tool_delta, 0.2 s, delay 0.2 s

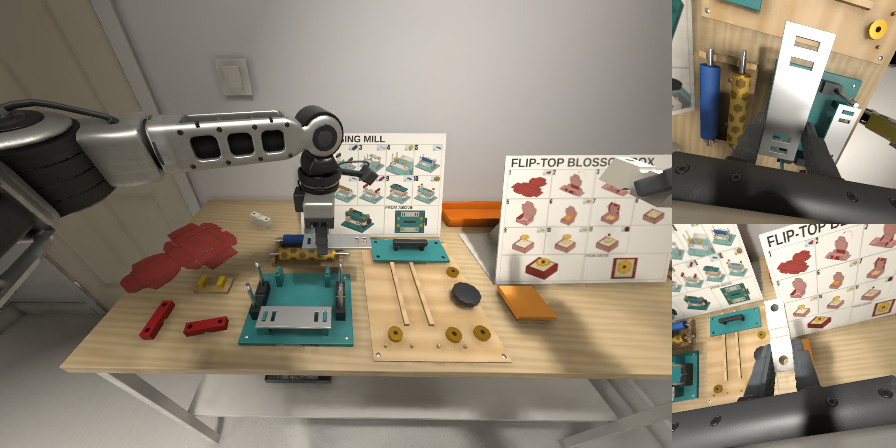R 394 126 242, 0 78 63, 100 0 0, 20. L -26 298 339, 0 100 1, 0 1 -100, 41. Base. Head 0 37. Camera 442, 0 61 80, 100 0 0

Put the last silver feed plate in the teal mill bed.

R500500500500500500480 L425499526500500501490 B500500500 E499500
